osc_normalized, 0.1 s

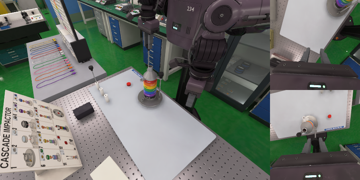R 338 -27 351, 1 1 -100, -8 -100 -1, 27. L 389 299 263, 0 0 -100, -91 -41 0, 35. Base. Camera 728 465 652, -36 -62 -70, -82 56 -7

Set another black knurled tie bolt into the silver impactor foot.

[0.000, -0.001, -0.079, 0.000, 0.000, 0.000, 1.00, 0.003, -0.001, -0.001, 0.000, 0.000, 0.000, 0.36, 0.000, 0.000, 0.000]
